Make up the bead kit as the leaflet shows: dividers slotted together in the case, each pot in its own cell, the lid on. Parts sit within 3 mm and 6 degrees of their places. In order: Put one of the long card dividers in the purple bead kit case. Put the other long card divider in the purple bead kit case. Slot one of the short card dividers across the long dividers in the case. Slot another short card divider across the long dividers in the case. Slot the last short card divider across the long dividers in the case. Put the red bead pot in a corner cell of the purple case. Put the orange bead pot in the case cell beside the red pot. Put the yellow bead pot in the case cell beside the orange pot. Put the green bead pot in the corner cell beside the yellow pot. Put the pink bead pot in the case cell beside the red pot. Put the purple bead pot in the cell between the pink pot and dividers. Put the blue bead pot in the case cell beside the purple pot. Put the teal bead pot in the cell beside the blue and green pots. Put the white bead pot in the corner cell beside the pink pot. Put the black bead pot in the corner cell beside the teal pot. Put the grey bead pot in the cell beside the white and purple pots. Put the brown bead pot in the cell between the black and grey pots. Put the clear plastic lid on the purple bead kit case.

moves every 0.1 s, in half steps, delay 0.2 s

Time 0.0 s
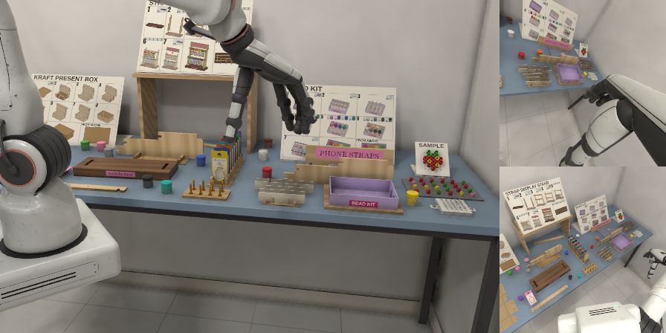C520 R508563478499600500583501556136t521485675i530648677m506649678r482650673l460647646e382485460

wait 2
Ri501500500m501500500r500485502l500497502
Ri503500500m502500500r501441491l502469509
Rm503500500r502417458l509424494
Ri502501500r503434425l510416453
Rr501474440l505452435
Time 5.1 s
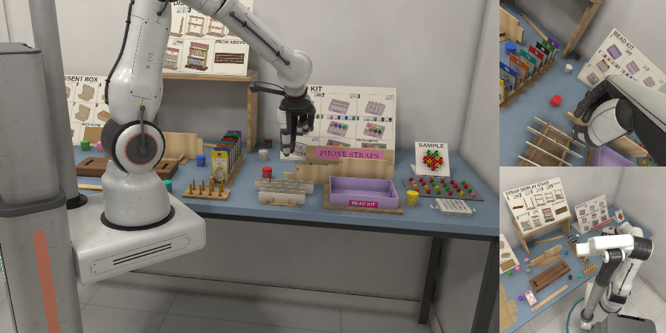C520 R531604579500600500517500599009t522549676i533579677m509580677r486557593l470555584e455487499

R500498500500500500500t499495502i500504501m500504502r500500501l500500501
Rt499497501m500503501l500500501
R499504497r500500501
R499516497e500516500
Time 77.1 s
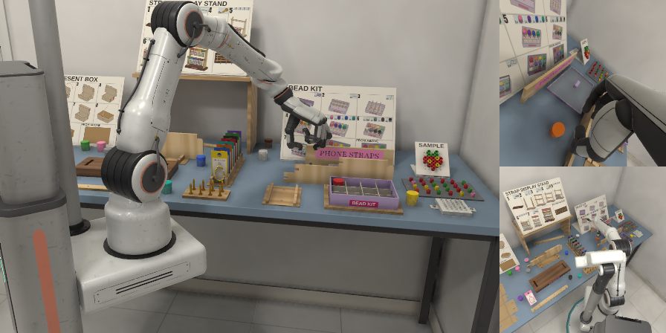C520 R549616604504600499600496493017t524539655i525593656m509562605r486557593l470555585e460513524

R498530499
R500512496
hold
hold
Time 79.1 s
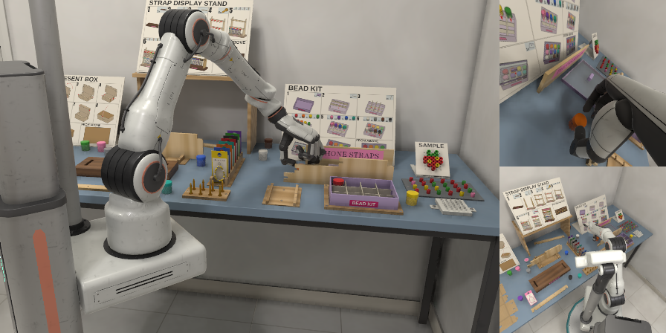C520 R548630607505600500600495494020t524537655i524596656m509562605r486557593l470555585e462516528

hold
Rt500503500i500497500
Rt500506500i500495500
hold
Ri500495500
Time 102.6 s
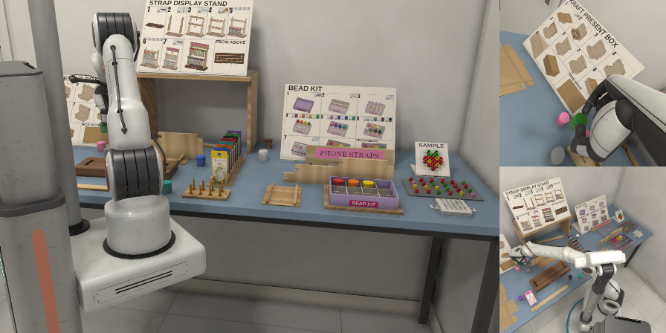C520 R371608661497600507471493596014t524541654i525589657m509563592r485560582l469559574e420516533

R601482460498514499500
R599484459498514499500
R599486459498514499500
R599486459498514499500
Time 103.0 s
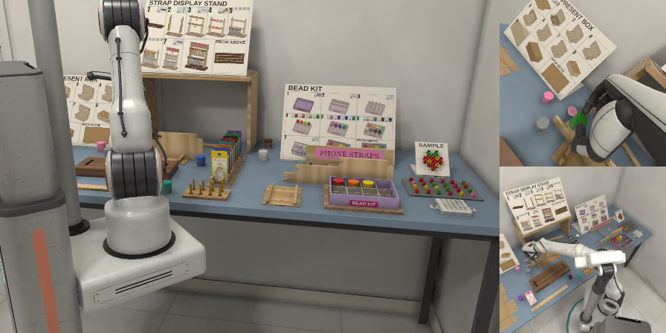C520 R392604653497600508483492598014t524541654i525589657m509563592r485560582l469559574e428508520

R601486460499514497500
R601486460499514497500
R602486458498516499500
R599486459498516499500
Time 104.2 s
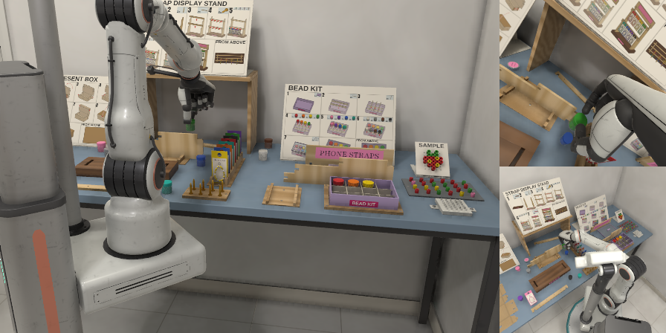C520 R457596626499599510516490598014t524541654i525589657m509563592r485560582l469559574e437502490

R602492458500516500500
R602492458499514497500
R603494456499514497500
R600498457499514497500
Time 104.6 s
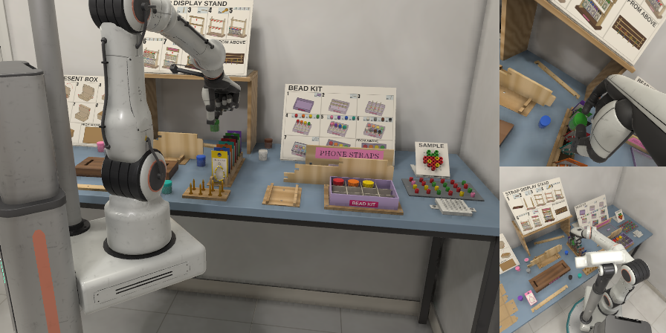C520 R479594617500599511527490596014t523541654i525589656m509563592r485560582l469559574e435502487

R599502459499516497500
R602504458499516497500
R602504458499514497500
R602504458501516498500
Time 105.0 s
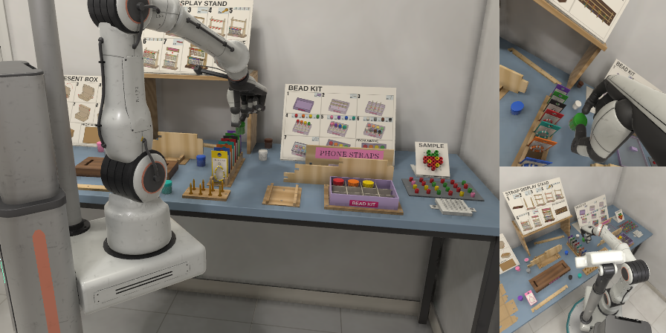C520 R501594608501599511537489592014t523541654i525589656m509563592r485560582l469559574e436502488

R600506457501516498500
R601506455499516497500
R600506457499514497500
R599506459499514497500
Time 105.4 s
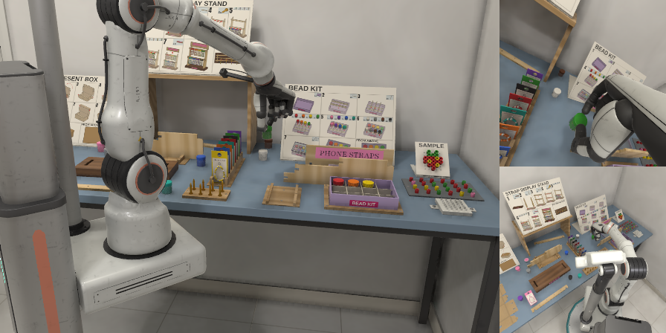C520 R523596599502599512547489587014t523541654i525589656m509563592r485560582l469559574e440502492

R600506457499516497500
R600506457501516498500
R597506458502516497500
R600508457500516496500
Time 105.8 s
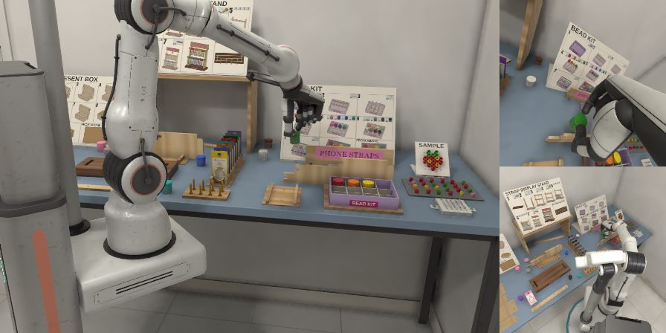C520 R545597590503599512557488582014t523541654i525589656m509563592r485560582l469559574e448503496

R597508458499514497500
R599508459501514498500
R598510461502516497500
R598512461500516496500
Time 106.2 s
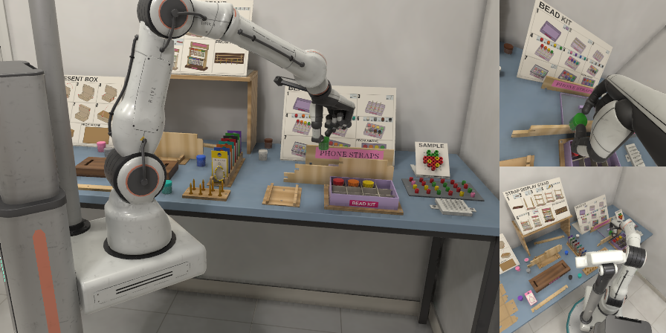C520 R567599581505599512565488575014t523541654i525589656m509563592r485560582l469559574e459506500

R597514462499516497500
R597518462501516498500
R595524461502516497500
R591530464502516497500
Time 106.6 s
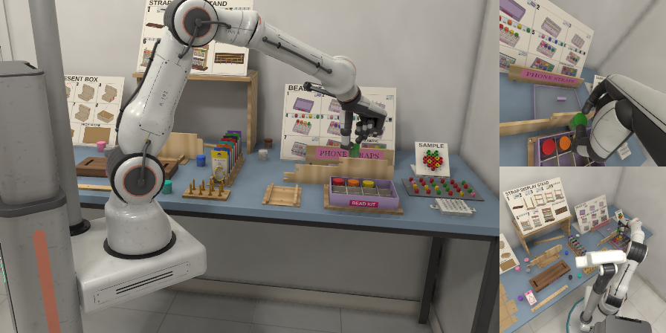C520 R589603572506599512573487567014t523541654i525589656m509563592r485560582l469559574e472511502

R576540471500514496500
R552550480500510496500
R525548489500508496500
R508540498
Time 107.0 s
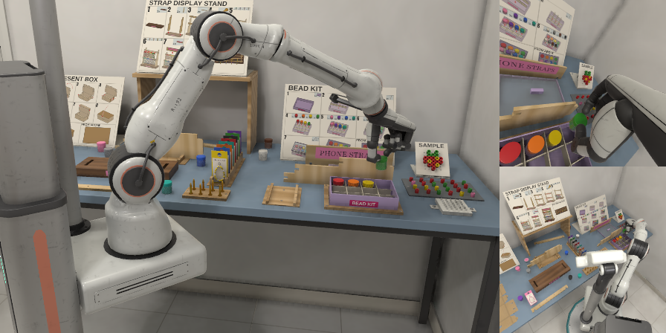C520 R605612565508599512579487560014t523541654i525589656m509563592r485560582l469559574e484517503

R499522502
Rt501503499
Rt501502500i500498499m500499501r500500501l501499501
Rm500499503r500500502l501499502
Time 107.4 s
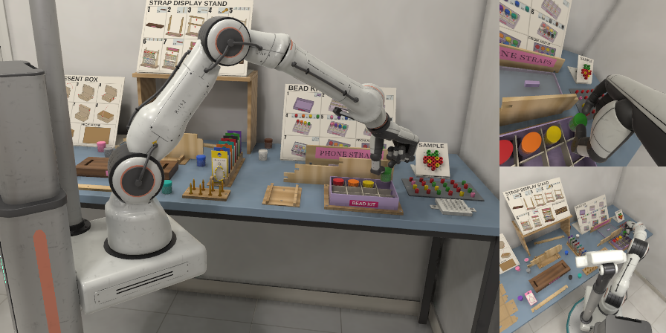C520 R607618565510599512580485558014t524541654i525589656m509563592r485560582l469559574e486519504

Rm500499503r500499503l501499502
Rm500500503l501499502
R496498500
hold
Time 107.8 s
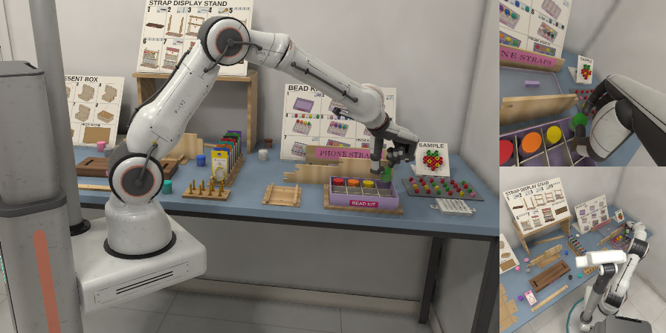C520 R606618565510599511580485558013t524541655i525589656m509562595r486559585l470557577e486519504

R496498500
hold
hold
hold
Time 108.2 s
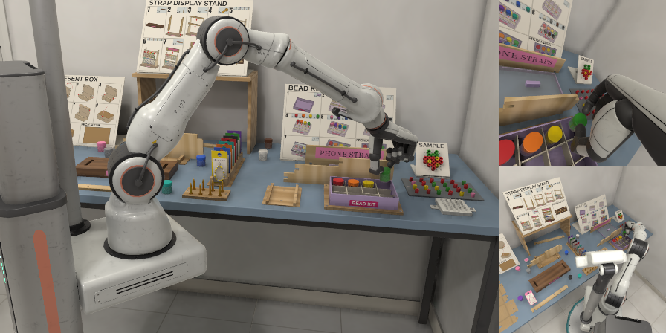C520 R606618565510599511580485558013t524541655i525589656m509562596r486559585l470557577e485518504

R501500498501498503500
R501506498500494504500
R499514497500494504500t500503499i500497499
R500520500501496503500
R500524500
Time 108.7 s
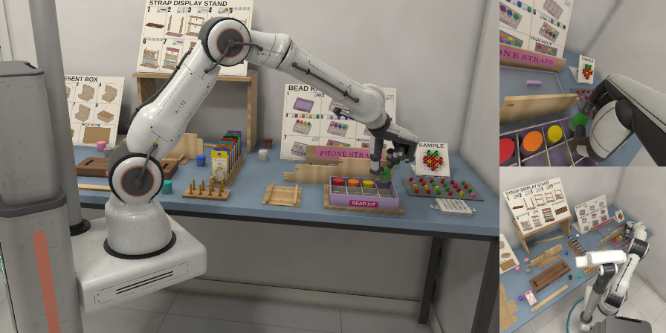C520 R606619565507599511579487560013t524541655i525589656m509562596r486559585l470557577e487520504

R499528497m500500499
R497526498r500501499l500501499
R498522499
R498516499i501496499m500500499
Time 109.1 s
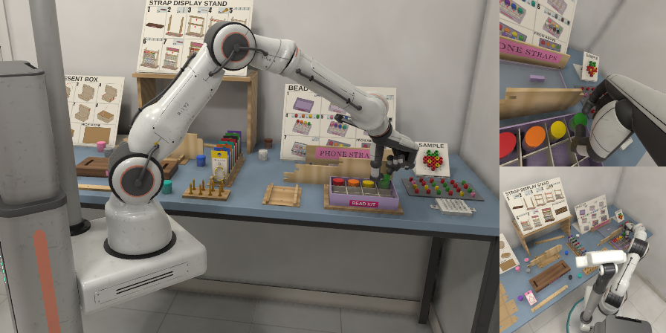C520 R606625565506599512578488561013t524541655i525589656m509562596r486559585l470557577e490522505

R498512499r500500499
hold
hold
hold
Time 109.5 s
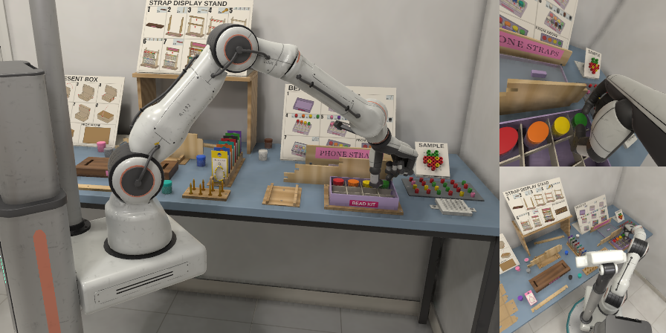C520 R606629565506599512578488561013t524541655i525588657m509562595r486559584l469558576e491523505

R498498499500498500500t500502499i500498499
Rt500500499i499500500
Rt500499500i500501500
Rt500498500i500502500
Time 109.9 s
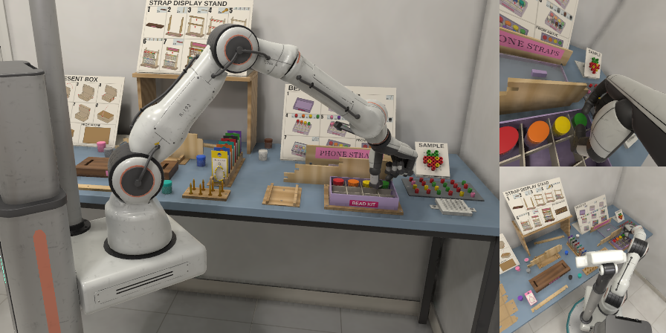C520 R606629565506599512578488562013t524541655i525588657m509562594r486559584l469558576e491523505

Rt500497500i500503500
Rt500499500i500504500m500499505r500499503l501498503
Rt500501500m500499508l501497504
Rm500500508l501498504
